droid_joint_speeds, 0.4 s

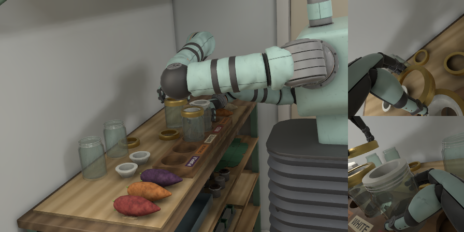R joints 14 38 -17 113 94 -51 47, 437 -101 73, -16 90 -40, 99 17 -1, 73, tips 13 -2 104, 18 84 105, 4 84 105. L joints 85 31 -61 107 99 -135 144, 487 11 182, 0 1 -100, -98 -20 0, 72, tips 13 3 105, 18 -81 106, 3 -82 106. Torso joints 258. Base. Camera -17 1247 539, 37 -88 -30, -93 -36 -9

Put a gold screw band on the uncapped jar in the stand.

[0.00, 0.00, 0.00, 0.00, -0.01, 0.00, 0.01, 0.30, 0.001, 0.040, 0.001, 0.000, -0.019, 0.002, 0.000, -0.005, 0.000, 0.35, -0.54, -0.27, -0.29, 0.16, -0.02, 0.39, 0.29, 0.000, 0.000, 0.000, 0.000, 0.000, 0.000, 0.000, 0.000, 0.000, 0.000, 0.000, 0.000, 0.000]
